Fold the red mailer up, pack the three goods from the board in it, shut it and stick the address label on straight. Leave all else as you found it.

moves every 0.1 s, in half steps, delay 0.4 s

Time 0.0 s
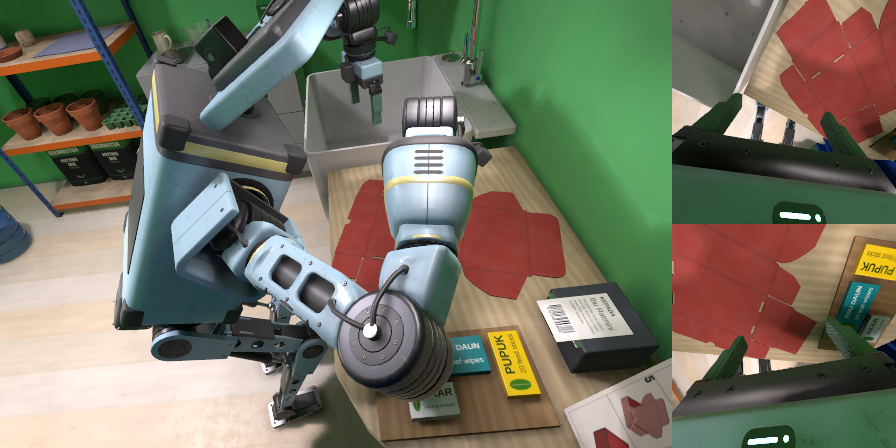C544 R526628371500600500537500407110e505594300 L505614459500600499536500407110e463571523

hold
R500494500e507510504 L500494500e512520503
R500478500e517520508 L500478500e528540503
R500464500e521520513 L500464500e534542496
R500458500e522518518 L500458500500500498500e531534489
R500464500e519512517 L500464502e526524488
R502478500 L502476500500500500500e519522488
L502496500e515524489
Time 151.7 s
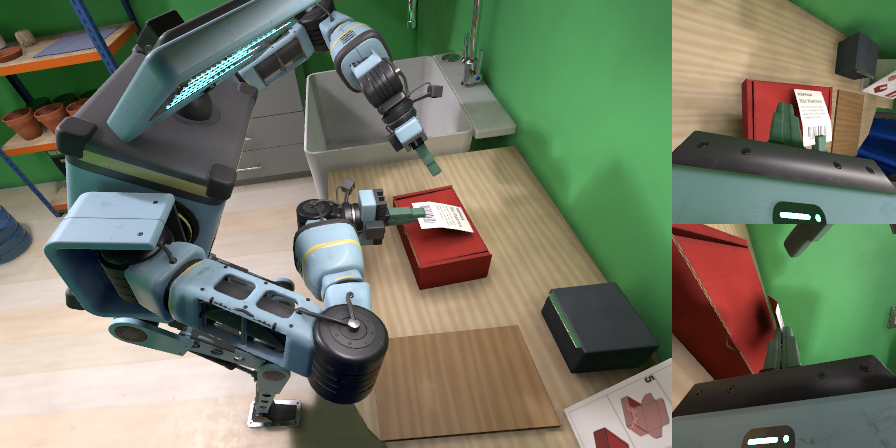C544 R528637391598514511514401502000e490618311 L540631414548581465492464407000e484576504

L510532469
L505530489
L501526496
L500522500
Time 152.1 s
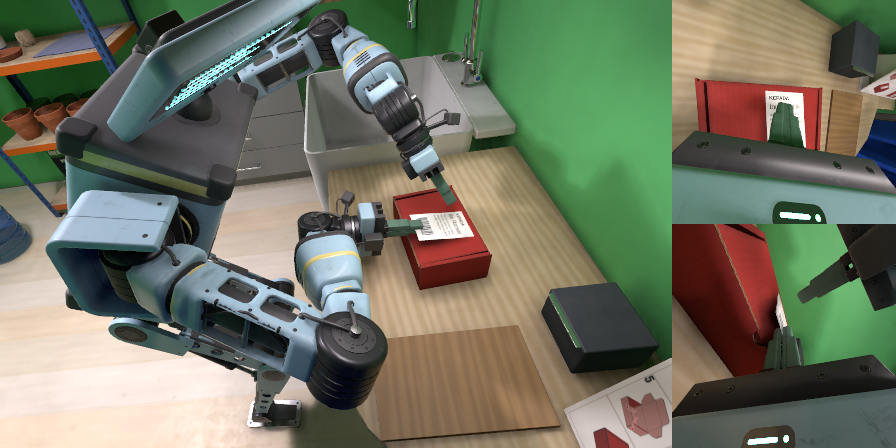C544 R527645391598514511514401502000e489622311 L545639397547581465491464407000e490580488

L500520500
L500512500
L500508500
hold
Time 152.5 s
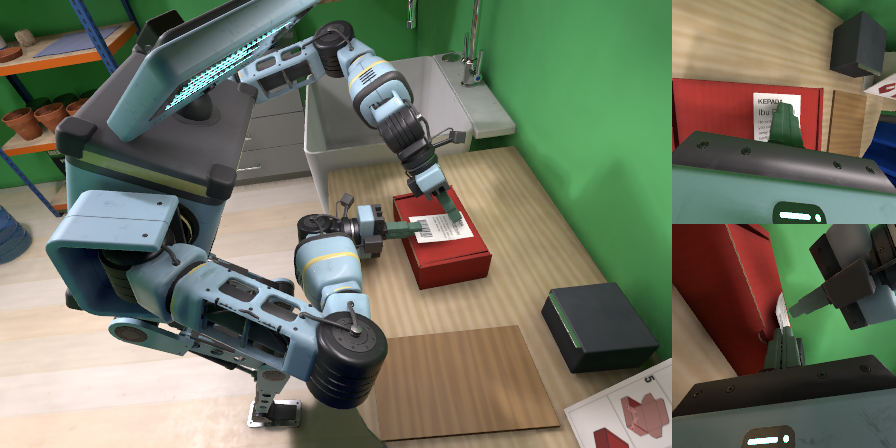C544 R527646391598514511514401502000e489622311 L546645393547581465491464407000e492584483

hold
R500490500500500500513 L500508500
R500482500
R500486500
R496496501
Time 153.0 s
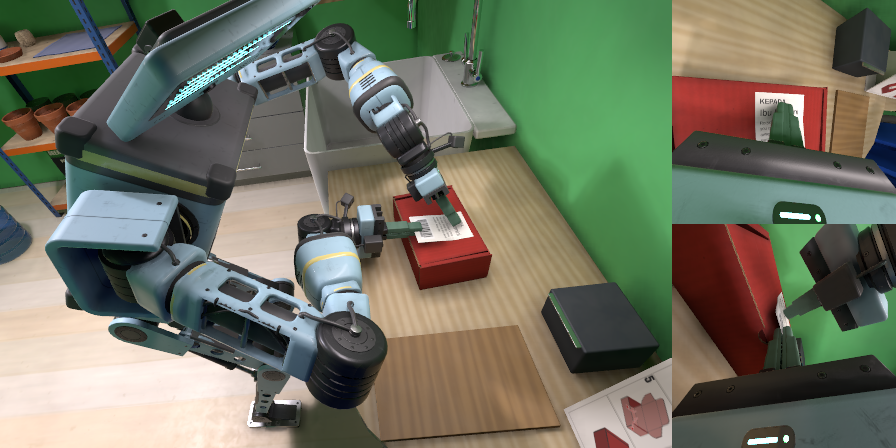C544 R527646391598514511514401502000e489622311 L546647393547581464491464407000e492585483

R482496498
R469494492
R474494481
R487492468500500500506e490486473
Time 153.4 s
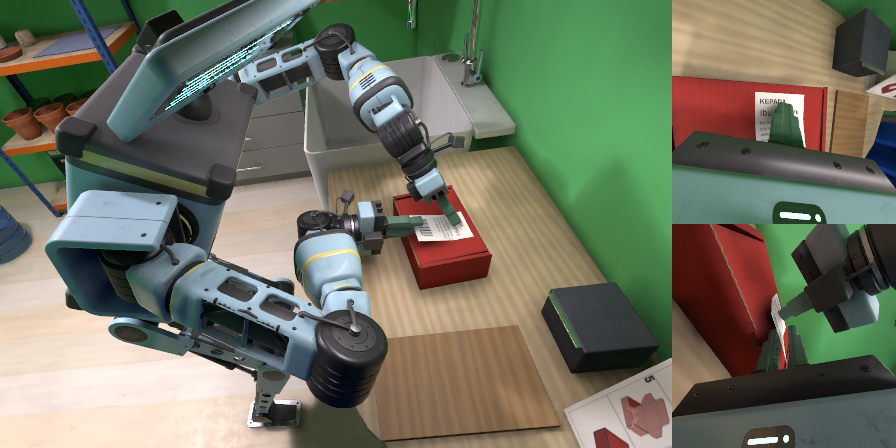C544 R527644391598514511514401502013e489621311 L546647393547581464491464407000e492585483

R505484446500502500500
R520478427500504498519 L500506500
R533476417499508498500e459466424 L494494501
R543476418498510500527e459458432 L484484498
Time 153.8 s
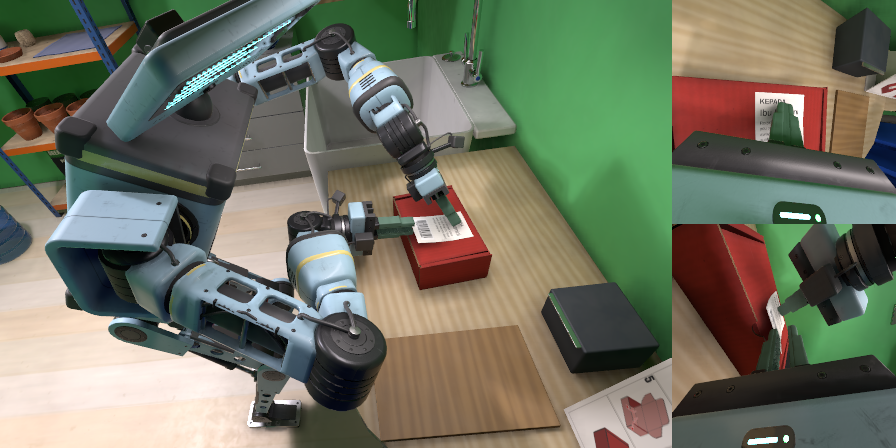C544 R522642389598514511514401502013e488622310 L546647393547581464491464407000e492586483

R548472421497500514500 L470482497
R548472421497490528528 L458490496e494480507
R545472418500490527500 L462502495
R541474426500496518516 L474512496
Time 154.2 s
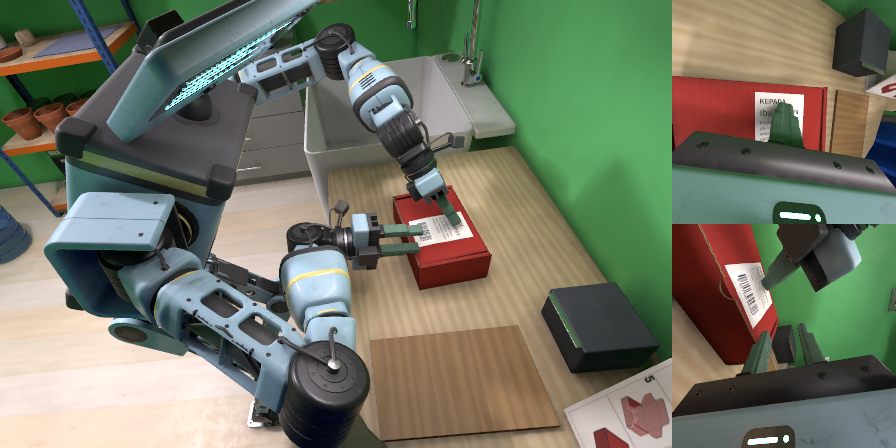C544 R525638375599513508513401502038e482616296 L545647393547581464491464407000e492585483

R537480441499498514500 L486522499
R526486461500498508500 L496522499
R513492479501500504500
hold
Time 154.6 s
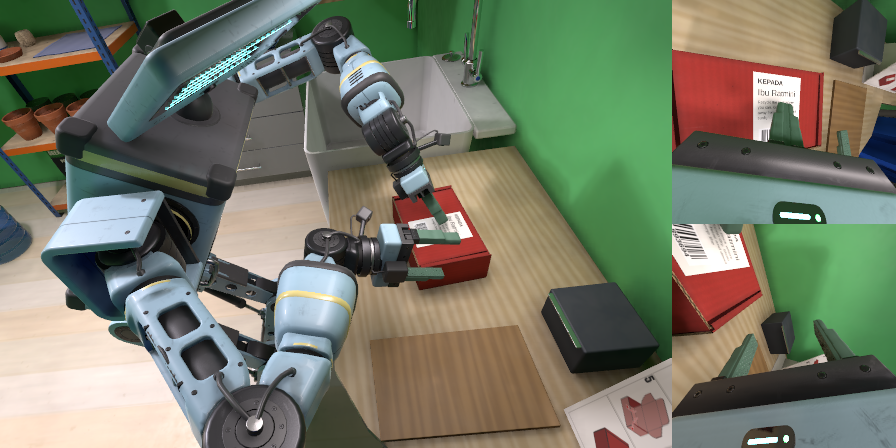C544 R535632357596527510527404504080e466603278 L538644392547581464491464407000e491582484

L492494498
R500502500 L484480496
L468480494e495482503
L458488496e495482503
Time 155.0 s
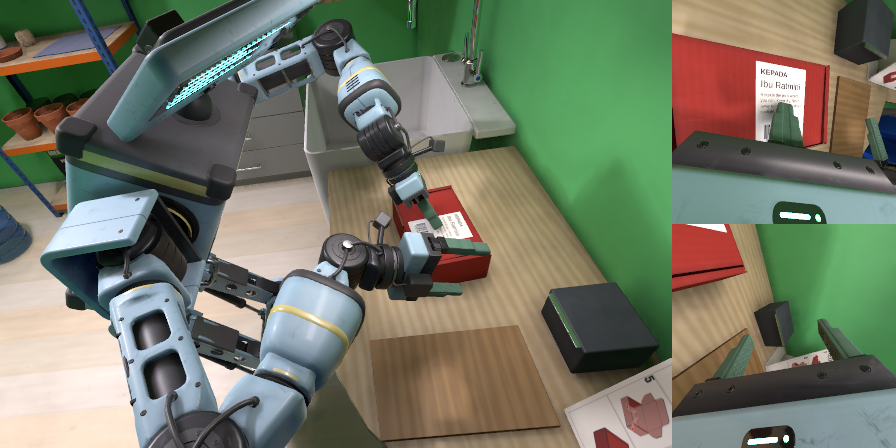C544 R541629348593534511534406504090e458600273 L536647392548581465491464407000e492583484

L462504497e498492500
L476514496e500500498
L488522497
L496522499
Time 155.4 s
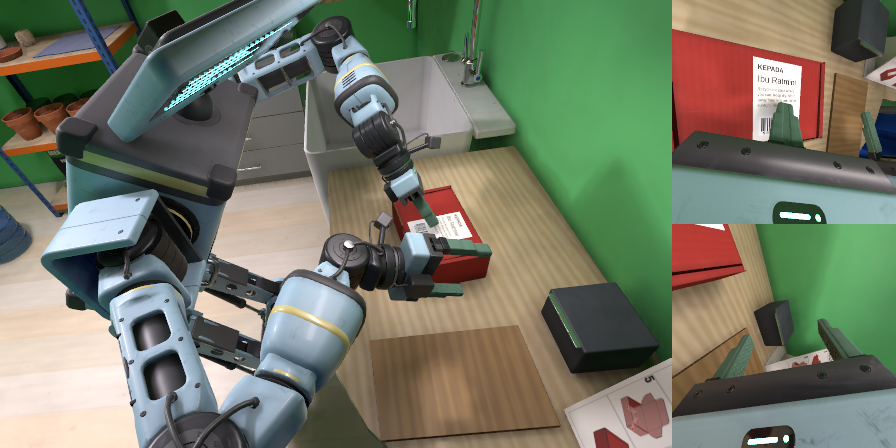C544 R541629347593534511534406504090e458600272 L533644391547581465491464407000e491581485

L498514500
hold
hold
hold
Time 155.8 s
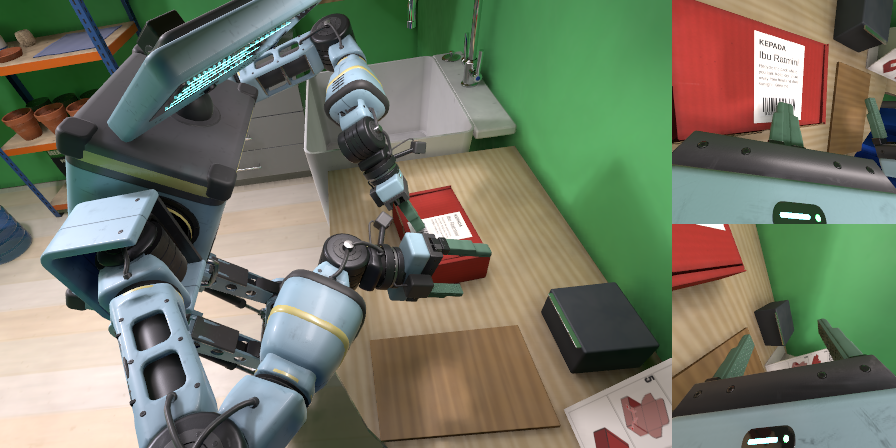C544 R541629348593534511534406504090e458600273 L527647391547581465491464407000e491581484

L500488500
L500468502500502502510
L498448508500500500507
L495444519502500500516e485462519
L490452541502500499500e479462536
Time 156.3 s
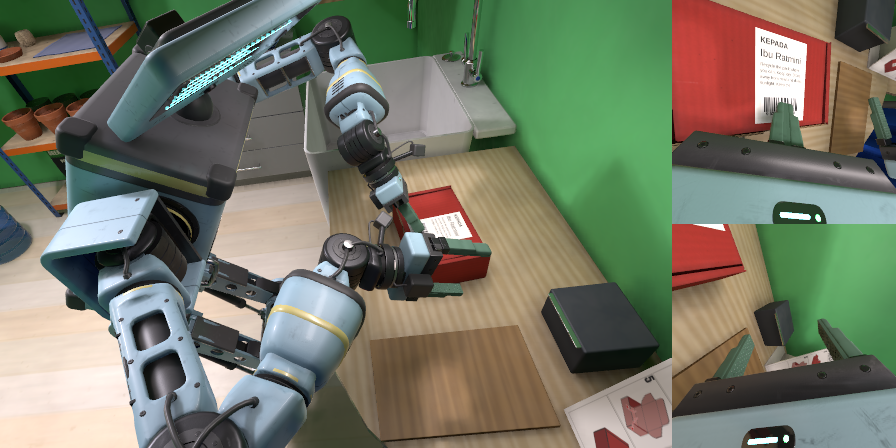C544 R541629348593534511534406504090e458600273 L527648391548580464491464407000e491582484

L484464564502498499537
L480472582504498499500
L479472587504498499529
L478476589504498499500e456484578
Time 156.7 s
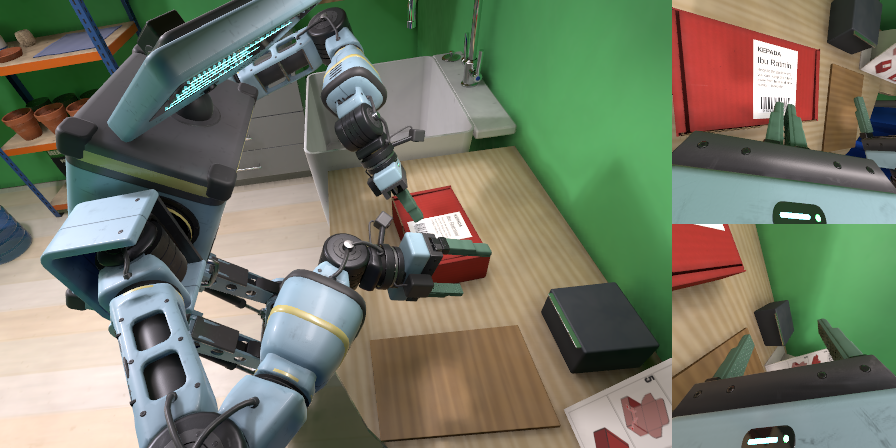C544 R541629348593534511534406504090e458600273 L526638393547581465491465407004e489576487

L478476591504496499526e450484576
L478478589504496499500e449492574
L480480584504498499515e448498570
L484482566504498499500e456498553
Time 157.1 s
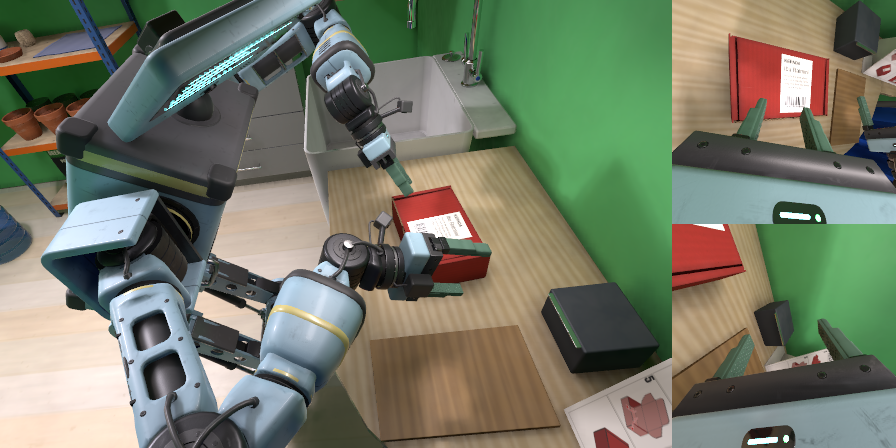C544 R541629348593534511534406504090e458600273 L523631409548581467492467406055e483572502

L489488547e466498537
L494494523e483502519
L498498508502500500500
L500500500
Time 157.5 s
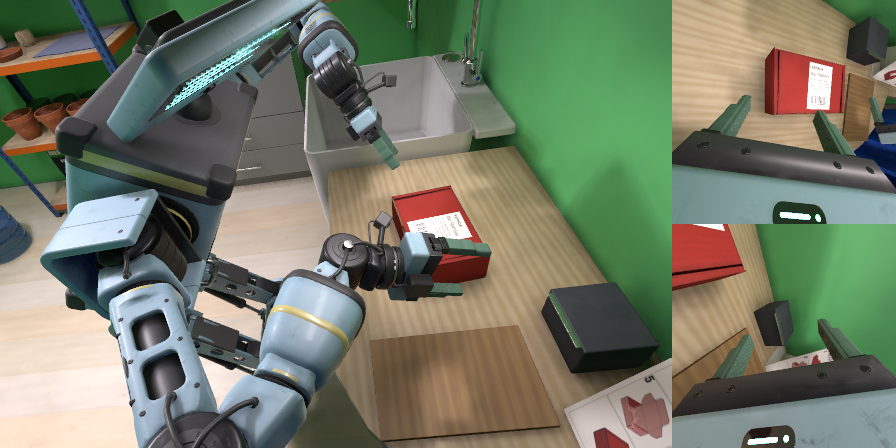C544 R541629348593534511534406504090e458600272 L518626428550581471493470405091e472570519

hold
hold
hold
hold
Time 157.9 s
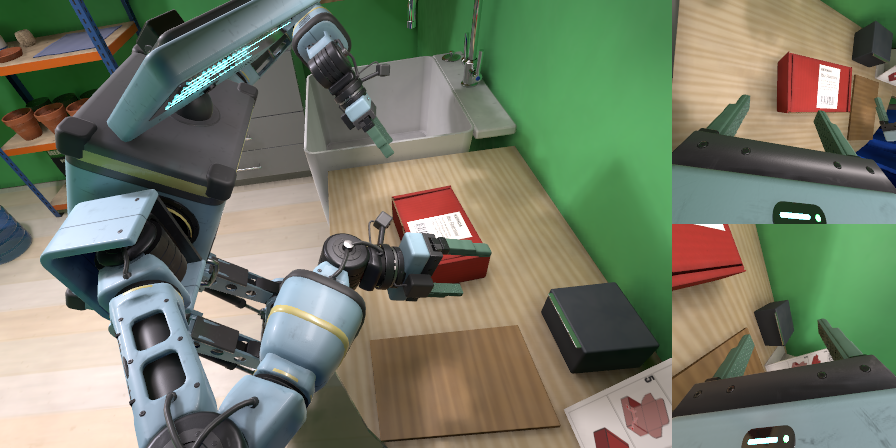C544 R541629348593534511534406504090e458600272 L517625435550582472494471404091e467570524

hold
hold
hold
hold
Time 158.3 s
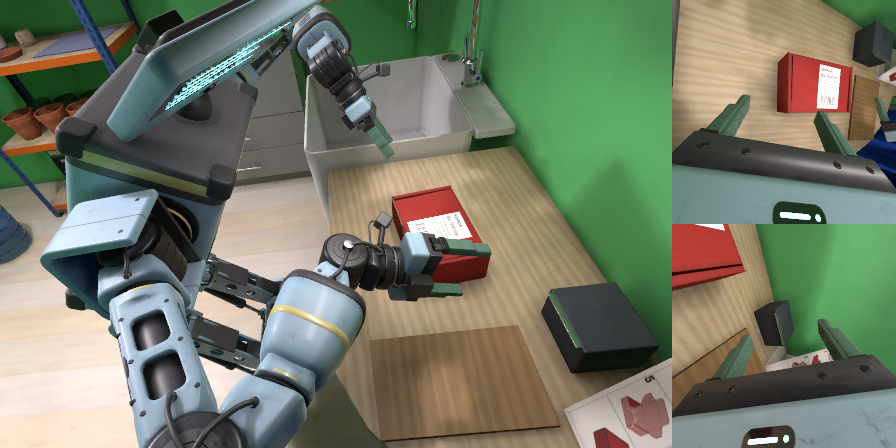C544 R541629348593534511534406504090e458600273 L517625435550582472494471404091e468570524

hold
hold
hold
hold
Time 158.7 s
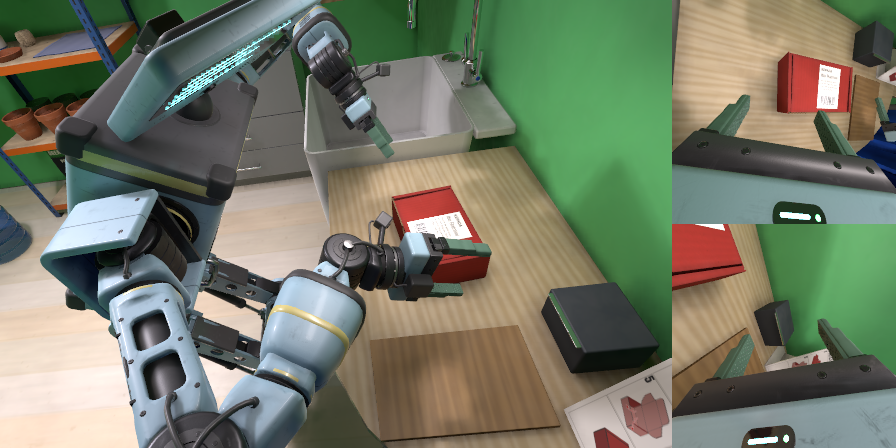C544 R541629348593534511534406504090e458600273 L517625434550582472494471404091e468570524

done
